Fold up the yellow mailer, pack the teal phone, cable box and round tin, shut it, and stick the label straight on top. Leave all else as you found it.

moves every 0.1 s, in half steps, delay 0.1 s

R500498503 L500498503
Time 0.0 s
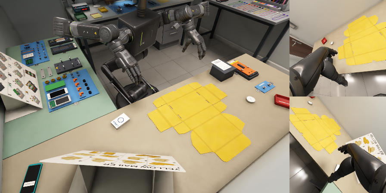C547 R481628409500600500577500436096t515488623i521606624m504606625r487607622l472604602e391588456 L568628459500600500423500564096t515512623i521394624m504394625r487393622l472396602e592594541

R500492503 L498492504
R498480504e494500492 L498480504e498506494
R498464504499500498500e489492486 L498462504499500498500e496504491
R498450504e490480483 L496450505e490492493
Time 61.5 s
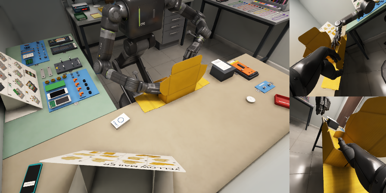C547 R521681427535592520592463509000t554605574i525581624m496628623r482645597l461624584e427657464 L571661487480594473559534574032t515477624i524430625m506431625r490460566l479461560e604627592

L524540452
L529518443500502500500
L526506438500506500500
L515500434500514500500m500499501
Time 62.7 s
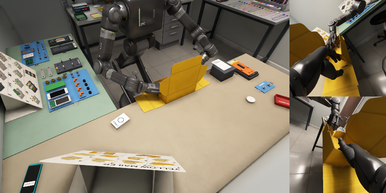C547 R521681427535591520592463509000t554605574i525581624m496628623r482645597l461624584e427657464 L566671458472594481577534555031t515477624i524431625m506430625r490460566l479461560e598640554

L487500500m501501500
Li500499501
hold
hold
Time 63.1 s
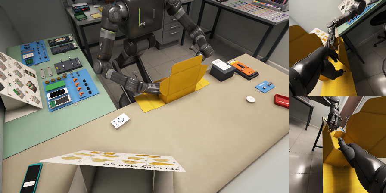C547 R521681427535592520592463509000t554605574i525581624m496628623r482645597l461624584e427657464 L561671458472594480576534555032t515477624i524429626m507430625r490460566l479461560e597641554

hold
L522484489i499500500
L543464480
L551436491498496501500
L549422515495488504500i501501499e532466529
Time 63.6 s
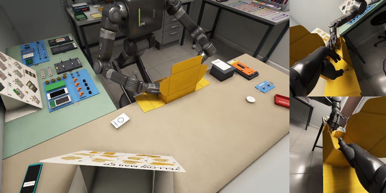C547 R521681427535592520592463509000t554605574i525581624m496628623r482645597l461624584e427657464 L566666456472594480576534555032t515477624i523430626m507430625r490460566l479461560e600638552

L557446545490474507500
L563486567486460511500
L563516577484452512500
L563520577482450513500
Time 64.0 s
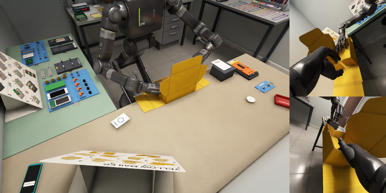C547 R521681427535592520592463509000t554604574i525581624m496628623r482645597l461624584e427657464 L579657466473590467561543567031t515477624i524431625m507430625r490460566l479461560e602635575

L563530573482452513500
L559542565484458512500
L544560545490470507500
L530576523495484504500
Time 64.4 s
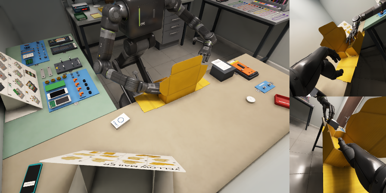C547 R521681427535591520592463509000t554604574i525581624m496628623r482645597l461624584e427657464 L590662479478584450536555576031t515477624i524431625m507430625r490460566l479461560e597635595

L514578502498494501500
L501570492
L486544481e488520481
L474516472
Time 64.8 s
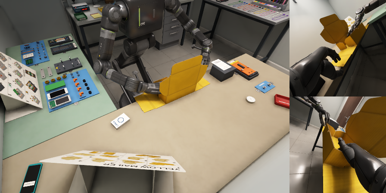C547 R521681427535591520592463509000t554604574i525581624m496628623r482645597l461624584e427657464 L594679481480582446528557577031t515477624i524431625m507430625r490460566l479461560e588644596

L474490472500502500500
L476472475500504500500
L484452479502508499500
L490438480500512500500
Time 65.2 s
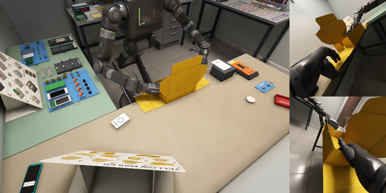C547 R521681427535592520592463509000t554604574i525581624m496628623r482645597l461624584e427657464 L589676476479582446530557576032t515477624i524431625m507430625r490460566l479461560e591642593

L489434478501518502500t500499500
L485434474501520502500
R498522504503500508500 L480438467500520500500t499498500
R499522506503500510500 L473444465500520500500t499497500
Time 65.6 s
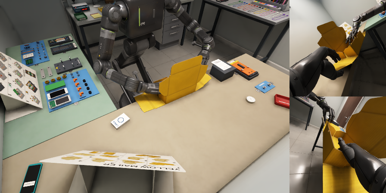C547 R521681427535591520592463509000t554604574i524581624m496628623r482645597l461624584e427657463 L586662472473582450540557572033t515478624i524431625m507430625r490460566l479461560e597639586

R499520506502500513500 L466448465500520500500
R499518506501500514500 L459454466500520500500t500496500e518492451
L453462465501518502500
L449468466501514502500
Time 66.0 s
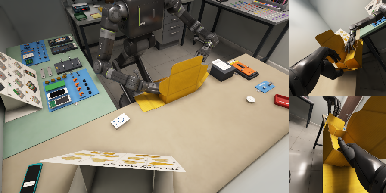C547 R521681427530593519594468508000t555604574i524582624m496628623r482645597l461624584e427656462 L579653467467582454549557566032t515477625i524431625m507430625r490460566l479461560e600638578

L443476465500510500500t500497499
L442484463
L443490465
L450492467
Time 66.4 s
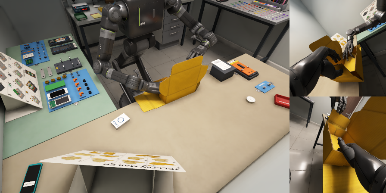C547 R521681427530594519594468508000t556604574i524582624m496628623r482645597l460623584e427656462 L567648460464582457554557563030t515476624i524431625m507430625r490460566l479461560e600639569

L470494480t501498500
hold
Lt501498500
hold
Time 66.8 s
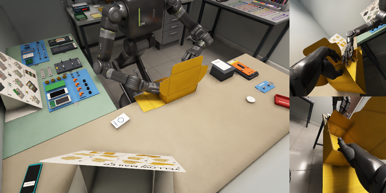C547 R521681427530594519594468508000t556604574i524582624m496628623r482645597l460623584e427656462 L560646456464582456554557563031t514476624i524431625m507430625r490460566l479461560e599640564

L506500501t501498500i500501501m500503500
L524492512t501495499i500501500m500502499
L550482527t501492498i499502499m500503499r500500498l500500499
L571466544t501491498i499503499m500503499l500499498
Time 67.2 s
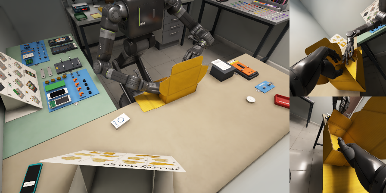C547 R521681427530594519594468508000t556604574i525582624m496628623r482645597l460623584e427656462 L563645458464582456553557563027t515474624i524431625m507433625r490460566l479461560e600639565

L583458557r500500497
L590468562502498499500i500502500r500499498l501500498
L593494560506496498500t500497500i500502500m500502500r500499498l501500498e517464560
L593524553508494497500t500496500i500503500m499503500r500499498
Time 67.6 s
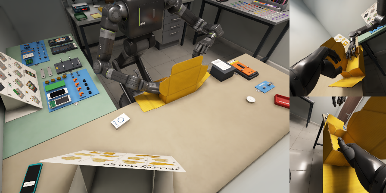C547 R521681427530594519594468508000t556604574i524582624m496628623r482645597l460623584e427656462 L583639471465583457553556564016t516466623i523435625m507436624r490459563l479461557e605631579

L591550547508492494500t500504502i500498501m500499501r500500503l500500503
L572576536508490494500t499507502i501499501r500500502l500500502
L552592526506490495500r500500502
L528590511503492498500r500500502l500500501
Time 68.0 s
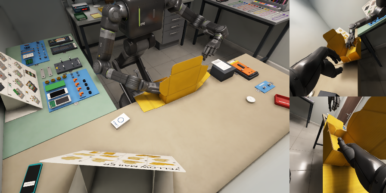C547 R521681427530594519594468508000t556604574i524582624m496628623r482645597l460623584e427656462 L597651479470586459551551570021t515470624i524434625m506435625r490459565l479460559e604630585

L511576502
L502544496502498499500
L500516497
hold
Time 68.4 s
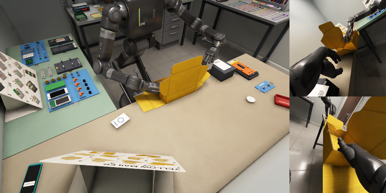C547 R521681427530594519594468508000t556604574i524582624m496628623r482645597l460623584e427656462 L600664480472587459549550571022t515472625i524434626m507435625r490459566l478461560e601635586

hold
L493500480500510500500
L482500463500522500500
L477502452501526502500
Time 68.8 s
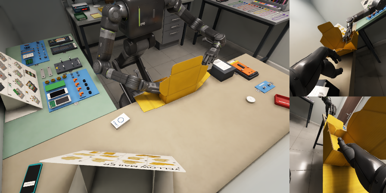C547 R521681428530594519594468508000t556604574i524582624m496628623r482645597l460623584e427656462 L599664478470587460552550569022t515472625i524434626m507435625r490459566l478461560e601635585

L477502452501526502500
L475500454500526500500e507500427
L475496456498524501500
L472490463496516505500m500499500
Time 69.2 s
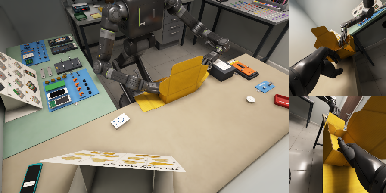C547 R521681427530594519594468508000t556604574i524582624m496628623r482645597l460623584e427656462 L592664468462586467565550556022t515472625i524434626m507435625r490459566l478461560e602637566

L468484471493506508500
L465480477493502508500
L463478478495500506500
L462478476
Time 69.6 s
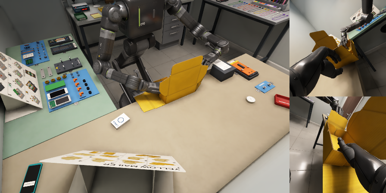C547 R521681427530594519594468508000t556604574i524582624m496628623r482645597l460623584e427656462 L586660463456583465565556552023t515472625i524434626m507434625r490459566l478461560e600639562

L462480476
L462484476498500501500m499500501
L459490476
L459498476
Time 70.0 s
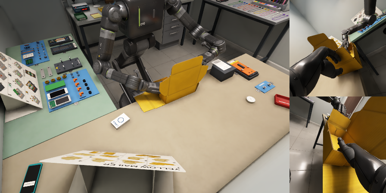C547 R521681427530594519594468508000t556604574i524582624m496628623r482645597l460623584e427656462 L577656458456582464564557551022t515472625i524434626m506435625r490459566l478461560e599640559

L459504476500500503500m500499500
L463514478498500504500m500498500
L470524480496500505500i500498500m501499500
L480532487i500496501e486514495
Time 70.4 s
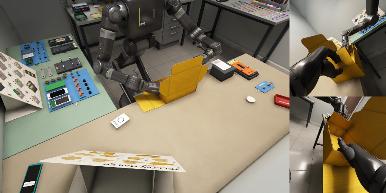C547 R521681427530594519594468508000t556604574i524582624m496628623r482645597l460623584e427656462 L569657454454581463563559551021t515472625i524438625m506434626r490459566l478461560e596642556

L488532491i500495501e492508499
L492528493506500491500
L494524492514500482500i500496501
L494522492520500477500i500500501
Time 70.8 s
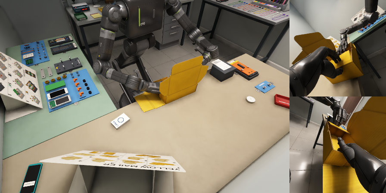C547 R521681427530594519594468508000t556604574i524582624m496628623r482645597l460623584e427656462 L567662453456583464564557552025t514473625i524433625m507434625r490459566l478461560e595644555

L494522492522500476500t501499500i500501500
L494520495522500473500m499501500
L494518495522500473500i500501499
L495522496524500475500t502497499
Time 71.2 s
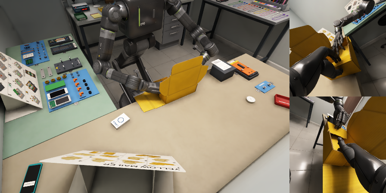C547 R521681427530594519594468508000t556604574i524582624m496628623r482645597l460623584e427656462 L566665452472593477573536558026t514474625i524434626m506433625r490459566l478461560e598639551

L496522495522500476500m500503500
L496522495522500476500t502496499
L496520495520500477500m500502499
L499516498514498485500t501492499i500502500m500503499r500500499l501500499
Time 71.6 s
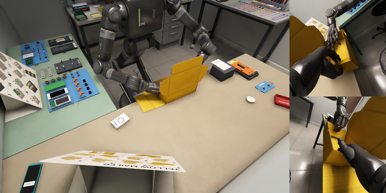C547 R521681427530594519594468508000t556604574i524582624m496628623r482645597l460623584e427656462 L565669451489599491577514562027t515475624i524434625m506433626r490459566l478461560e600635545

Lt501487497i499504499m500505498r500500497l501500497
L503506500t501482495i499506498m500507497
Lt502484496m500507498r500500497
Lt502486496i500503499m500505498r500500497l500500498
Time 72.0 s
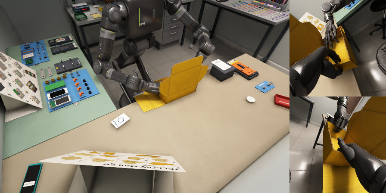C547 R521681427530594519594468508000t556604574i524582624m496628623r482645597l460623584e427656462 L566670451494600494577508563021t514472624i523437624m506434624r490459564l479461557e600633542

Lt502487497l500500498
Lt501488497i500501500m500504499r500500497l501499498
L502502499501504502500t502477493i499507498m499509497r500500497l500499498
L503502500502508499500t504464484i498514495m499516493l500499498
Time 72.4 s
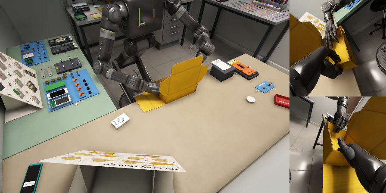C547 R521681427530594519594468508000t556604574i524582624m496628623r482645597l460623584e427656462 L566670452494600495577508563020t515471624i523438624m506435624r490460560l479460555e600633542

L504500499502508499500t505462482i498515494m499517492r500499498l500500498
L504498499502508499500t505463482i498515494m499517492r500499498l500499498
L507496500503510498500
L507496500503510498500r499499498
